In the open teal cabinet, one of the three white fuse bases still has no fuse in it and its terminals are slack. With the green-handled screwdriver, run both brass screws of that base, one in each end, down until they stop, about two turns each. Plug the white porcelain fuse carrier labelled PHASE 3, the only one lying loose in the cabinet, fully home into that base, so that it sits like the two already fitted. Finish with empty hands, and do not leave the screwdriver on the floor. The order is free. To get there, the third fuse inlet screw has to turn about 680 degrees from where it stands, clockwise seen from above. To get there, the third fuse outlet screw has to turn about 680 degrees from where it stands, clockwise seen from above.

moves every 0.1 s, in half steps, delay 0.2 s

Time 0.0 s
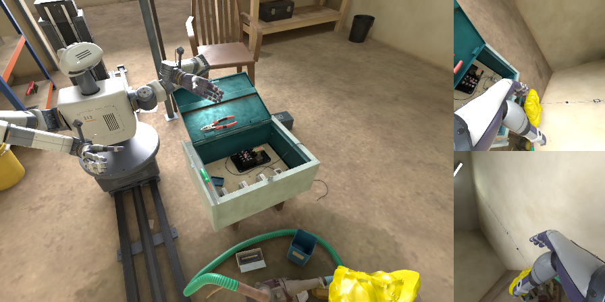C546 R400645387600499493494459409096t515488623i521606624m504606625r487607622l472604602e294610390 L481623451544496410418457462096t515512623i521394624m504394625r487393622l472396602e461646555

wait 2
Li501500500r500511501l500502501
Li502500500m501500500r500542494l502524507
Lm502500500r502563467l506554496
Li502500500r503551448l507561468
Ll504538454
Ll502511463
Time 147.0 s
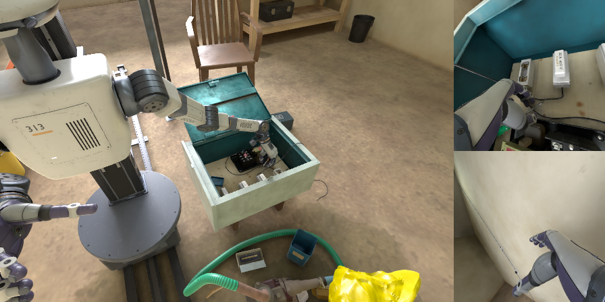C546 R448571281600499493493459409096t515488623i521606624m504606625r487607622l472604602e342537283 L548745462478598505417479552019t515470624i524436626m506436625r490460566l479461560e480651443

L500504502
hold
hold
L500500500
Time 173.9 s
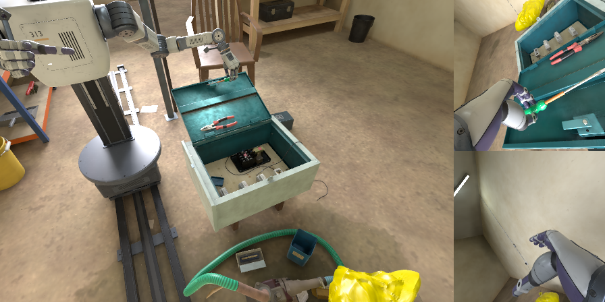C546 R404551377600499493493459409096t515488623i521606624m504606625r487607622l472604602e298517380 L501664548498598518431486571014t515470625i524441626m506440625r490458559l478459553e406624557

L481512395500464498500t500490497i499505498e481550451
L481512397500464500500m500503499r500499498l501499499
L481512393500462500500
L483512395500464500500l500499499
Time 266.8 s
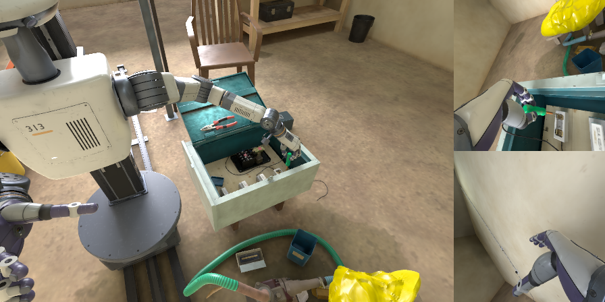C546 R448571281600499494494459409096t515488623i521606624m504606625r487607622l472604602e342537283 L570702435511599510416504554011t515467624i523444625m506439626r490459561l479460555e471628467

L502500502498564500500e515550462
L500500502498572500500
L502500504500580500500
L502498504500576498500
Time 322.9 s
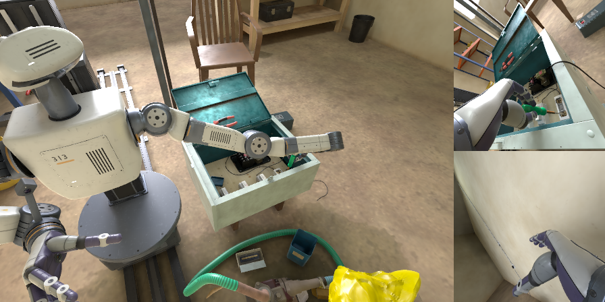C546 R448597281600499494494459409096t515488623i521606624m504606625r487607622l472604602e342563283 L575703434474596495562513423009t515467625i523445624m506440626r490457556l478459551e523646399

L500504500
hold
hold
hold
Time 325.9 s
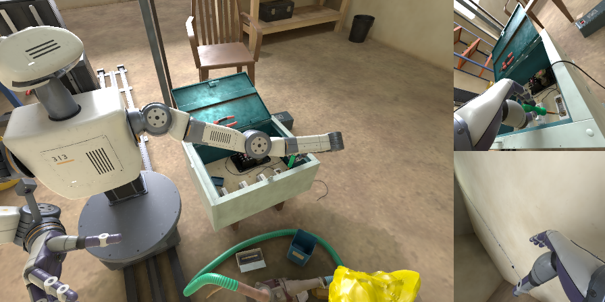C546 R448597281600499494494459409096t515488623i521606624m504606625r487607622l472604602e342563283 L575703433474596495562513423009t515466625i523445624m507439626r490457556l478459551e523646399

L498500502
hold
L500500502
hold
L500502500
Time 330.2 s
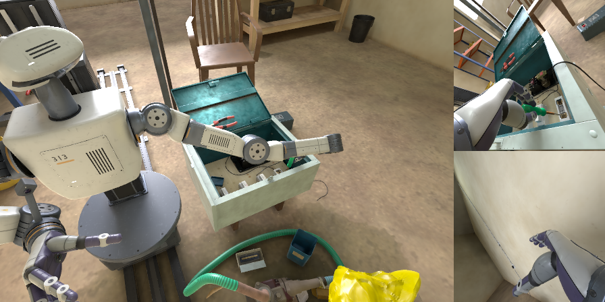C546 R448597281600499494494459409096t515488623i521606624m504606625r487607622l472604602e342563283 L574703433475597499562516423009t514467624i523446624m506440626r490457556l478459551e522649396

L500502498
hold
hold
L500502500
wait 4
L500500500
L500496500
L500494498
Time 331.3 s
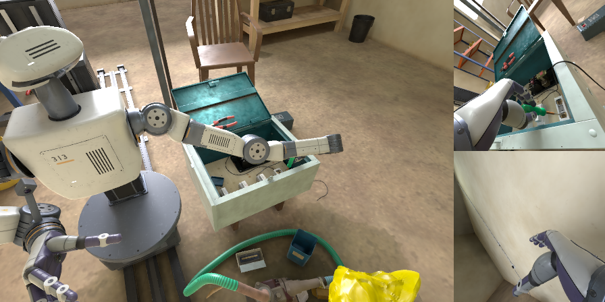C546 R448597281600499494494459409096t515488623i521606624m504606625r487607622l472604602e342563283 L574703433475597499562516424009t514467624i523446624m506440625r490457556l478459551e522649396

L502494498
L502498498
L502502500
hold
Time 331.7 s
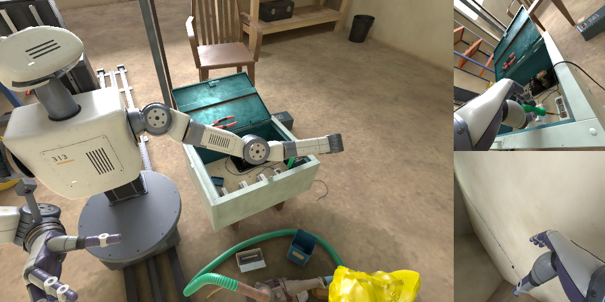C546 R448597281600499494494459409096t515488623i521606624m504606625r487607622l472604602e342563283 L574702433475597499562516424009t514467624i523446624m506440625r490457556l478459551e522649396

hold
hold
L502500500
L504500500
L504500502
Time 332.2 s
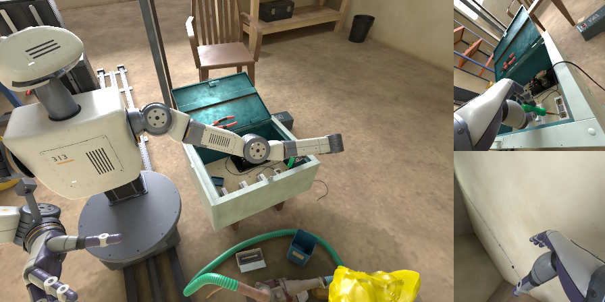C546 R448597281600499494494459409096t515488623i521606624m504606625r487607622l472604602e342563283 L574703433475597499562516424009t514467624i523446624m506440625r490457556l478459551e522648396

L504500502
Lt501489497m500507497
hold
hold
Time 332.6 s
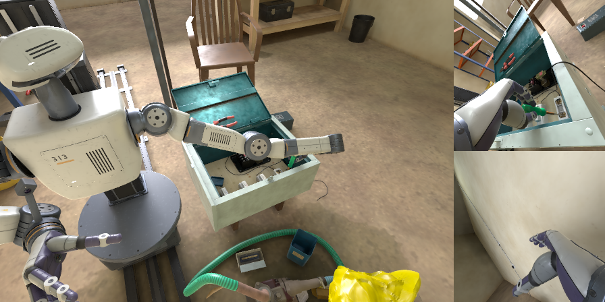C546 R448597281600499494494459409096t515488623i521606624m504606625r487607622l472604602e342563283 L575703433475597499563516424009t514467624i523446624m506440625r490457556l478459551e523646398

L500502500
hold
L500502500
L500502500
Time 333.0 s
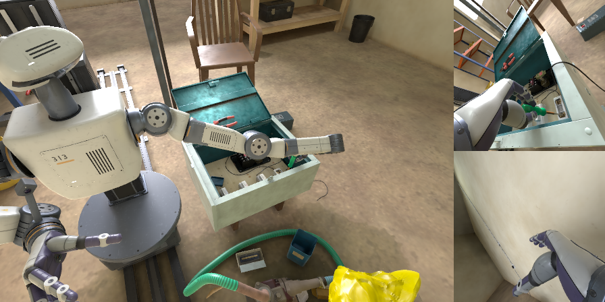C546 R448597281600499494494459409096t515488623i521606624m504606625r487607622l472604602e342563283 L575703433475597499562516423009t515467624i523446624m506440625r490457556l478459551e523646398

hold
L500502500
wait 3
L500500500
L500498500
L496496498
L492494498
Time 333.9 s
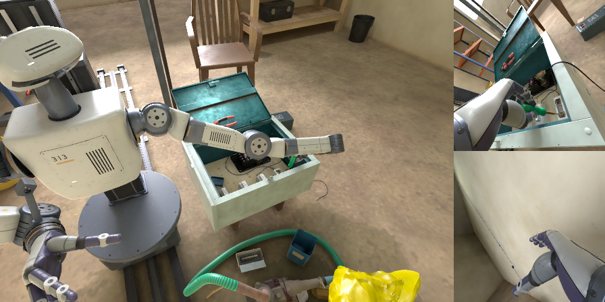C546 R448597281600499494494459409096t515488623i521606624m504606625r487607622l472604602e342563283 L575703433475597499562516423009t515467624i523446624m506440625r490457556l478459551e523646398

L494498498
L498502498
hold
L500500500
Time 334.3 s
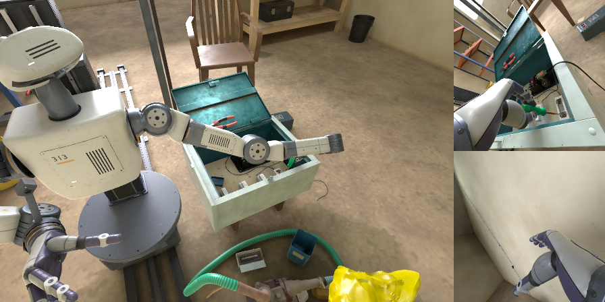C546 R448597281600499494494459409096t515488623i521606624m504606625r487607622l472604602e342563283 L574703433475597499562516423009t515467624i523446624m506440625r490457556l478459551e522649396

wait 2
L500500500
L500502500
hold
L500502500
L500502500m500506498
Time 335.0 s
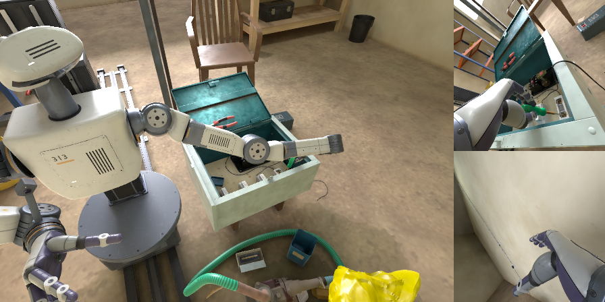C546 R448597281600499494494459409096t515488623i521606624m504606625r487607622l472604602e342563283 L574703433475597499562516424009t515467624i523446624m506440625r490457556l478459551e522649396

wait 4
L500500500
L500498500
L500496500
hold
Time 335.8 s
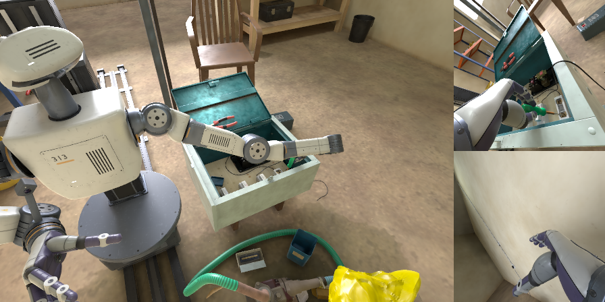C546 R448597281600499494494459409096t515488623i521606624m504606625r487607622l472604602e342563283 L574703433475597499562516423009t515467624i523446624m507439626r490457556l478459551e522649396

L498498502
L498502502
hold
L500502500
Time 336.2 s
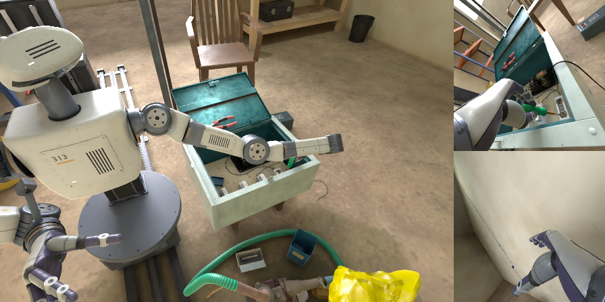C546 R448597281600499494494459409096t515488623i521606624m504606625r487607622l472604602e342563283 L574703433475597499562516423009t515466624i523445624m507439626r490457556l478459551e522649396

L500502500
L500504500
hold
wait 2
L500500500
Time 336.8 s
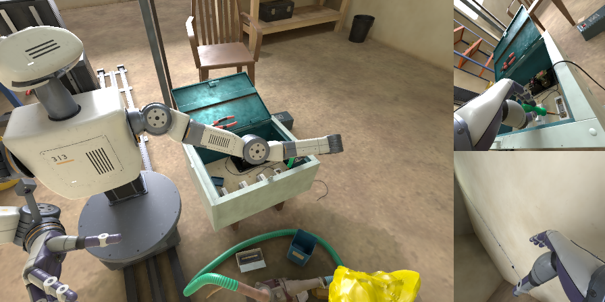C546 R448597281600499494494459409096t515488623i521606624m504606625r487607622l472604602e342563283 L574703433475597499563516424009t515466624i523445624m507439626r490457556l478459551e522649396

L500498500
L496496500
L494496500
L494498500
L498502500
hold
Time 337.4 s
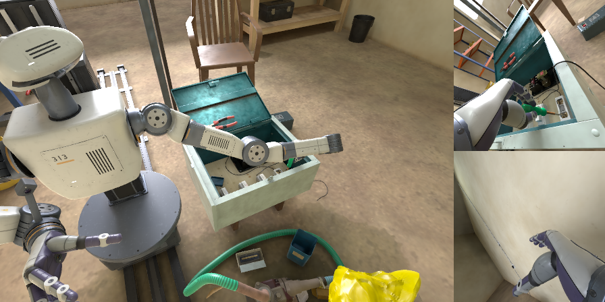C546 R448597281600499494494459409096t515488623i521606624m504606625r487607622l472604602e342563283 L573703433475597499562516423009t515466624i523445624m507439626r490457556l478459551e521651395

hold
hold
L502500502
L502502502
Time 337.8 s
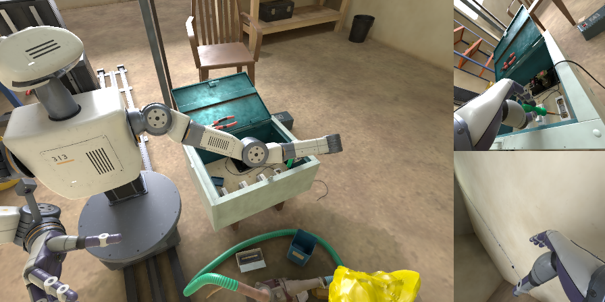C546 R448597281600499494494459409096t515488623i521606624m504606625r487607622l472604602e342563283 L573703433475597499562516423009t515466624i523445624m507439626r490457556l478459551e521651395

hold
L500502498
hold
L500504500
hold
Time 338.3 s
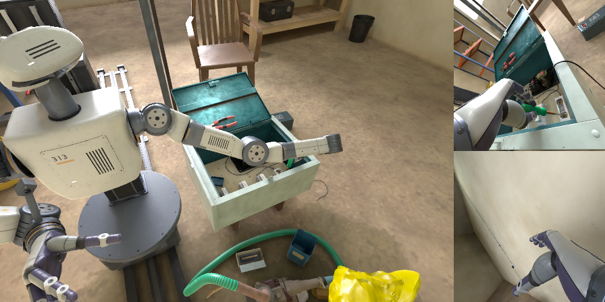C546 R448597281600499494494459409096t515488623i521606624m504606625r487607622l472604602e342563283 L573703433475597499563516424009t515466624i523445624m507439626r490457556l478459551e521651395

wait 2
L500500500
L500498498
L498496498
R500500500 L496496496
Lt501490497m499508497
L500502500
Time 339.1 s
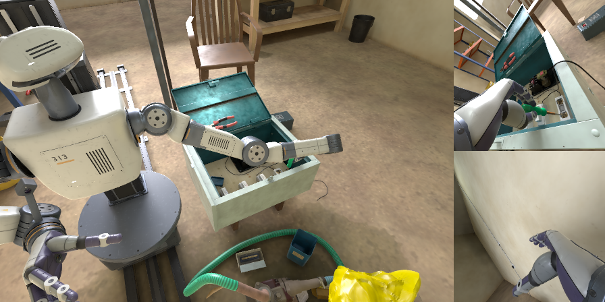C546 R448597281600499494494459409096t515488623i521606624m504606625r487607622l472604602e342563283 L573703433475597499562516423009t515466624i523445624m507439626r490457556l478459551e521651395

hold
hold
hold
L502498502
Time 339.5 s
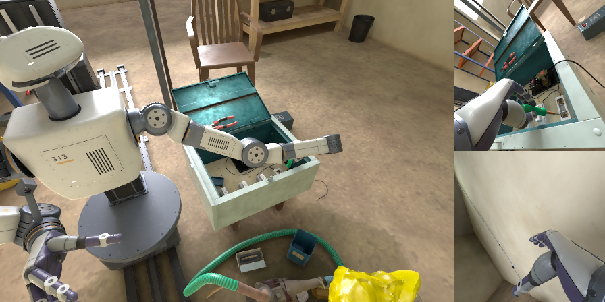C546 R448597281600499494494459409096t515488623i521606624m504606625r487607622l472604602e342563283 L573703433475597499562516423009t515467624i523445624m506440626r490457556l478459551e521651395

L502498504
hold
hold
hold
